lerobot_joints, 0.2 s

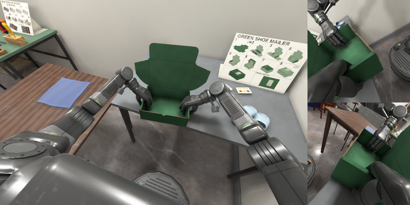R joints 54 10 -53 52 84 -76 -69, 501 -9 21, -9 4 -99, -11 99 5, 5, tips 17 37 122, 21 56 125, 4 58 123, -12 59 121, -28 60 109. L joints 36 33 -26 73 76 -90 -68, 462 248 22, -12 3 -99, -12 99 5, 3, tips 17 -48 122, 20 -66 124, 4 -66 123, -13 -66 122, -28 -87 110. Torso joints 321. Base. Head 20 51. Camera 69 27 626, 58 22 -79, 35 -94 -1
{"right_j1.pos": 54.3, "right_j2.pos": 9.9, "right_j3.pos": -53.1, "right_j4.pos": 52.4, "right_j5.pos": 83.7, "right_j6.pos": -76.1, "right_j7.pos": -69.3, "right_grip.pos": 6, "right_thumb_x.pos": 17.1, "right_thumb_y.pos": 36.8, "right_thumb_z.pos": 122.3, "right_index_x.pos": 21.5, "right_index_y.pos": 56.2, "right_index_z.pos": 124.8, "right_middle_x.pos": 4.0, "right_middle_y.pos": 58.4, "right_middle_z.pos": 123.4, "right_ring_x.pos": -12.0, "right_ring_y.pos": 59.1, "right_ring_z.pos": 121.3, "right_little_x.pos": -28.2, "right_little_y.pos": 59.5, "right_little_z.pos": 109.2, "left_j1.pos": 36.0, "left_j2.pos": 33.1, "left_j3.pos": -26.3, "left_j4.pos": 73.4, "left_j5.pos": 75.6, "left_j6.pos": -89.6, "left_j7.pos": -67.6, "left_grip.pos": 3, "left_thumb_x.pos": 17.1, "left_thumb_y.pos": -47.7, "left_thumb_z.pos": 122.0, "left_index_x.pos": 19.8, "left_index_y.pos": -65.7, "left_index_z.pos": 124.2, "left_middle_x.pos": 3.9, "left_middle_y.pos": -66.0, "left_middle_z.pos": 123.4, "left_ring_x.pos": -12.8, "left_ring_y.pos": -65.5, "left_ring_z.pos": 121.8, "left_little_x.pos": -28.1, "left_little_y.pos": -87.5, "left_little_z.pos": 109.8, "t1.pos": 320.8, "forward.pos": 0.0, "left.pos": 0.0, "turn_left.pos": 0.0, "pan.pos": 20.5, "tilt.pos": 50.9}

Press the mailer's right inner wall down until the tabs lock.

{"right_j1.pos": 54.0, "right_j2.pos": 8.8, "right_j3.pos": -53.3, "right_j4.pos": 48.5, "right_j5.pos": 84.1, "right_j6.pos": -76.4, "right_j7.pos": -70.7, "right_grip.pos": 8, "right_thumb_x.pos": 17.0, "right_thumb_y.pos": 36.4, "right_thumb_z.pos": 122.1, "right_index_x.pos": 21.5, "right_index_y.pos": 57.1, "right_index_z.pos": 124.7, "right_middle_x.pos": 4.0, "right_middle_y.pos": 60.4, "right_middle_z.pos": 123.4, "right_ring_x.pos": -12.0, "right_ring_y.pos": 61.1, "right_ring_z.pos": 121.3, "right_little_x.pos": -28.2, "right_little_y.pos": 61.5, "right_little_z.pos": 109.2, "left_j1.pos": 36.1, "left_j2.pos": 33.0, "left_j3.pos": -26.5, "left_j4.pos": 73.0, "left_j5.pos": 75.4, "left_j6.pos": -89.6, "left_j7.pos": -67.5, "left_grip.pos": 0, "left_thumb_x.pos": 18.7, "left_thumb_y.pos": -80.5, "left_thumb_z.pos": 99.2, "left_index_x.pos": 19.8, "left_index_y.pos": -45.4, "left_index_z.pos": 116.2, "left_middle_x.pos": 4.6, "left_middle_y.pos": -58.7, "left_middle_z.pos": 120.5, "left_ring_x.pos": -12.4, "left_ring_y.pos": -62.1, "left_ring_z.pos": 121.1, "left_little_x.pos": -28.0, "left_little_y.pos": -88.3, "left_little_z.pos": 109.8, "t1.pos": 320.1, "forward.pos": 0.1, "left.pos": 0.0, "turn_left.pos": 0.0, "pan.pos": 20.6, "tilt.pos": 50.8}
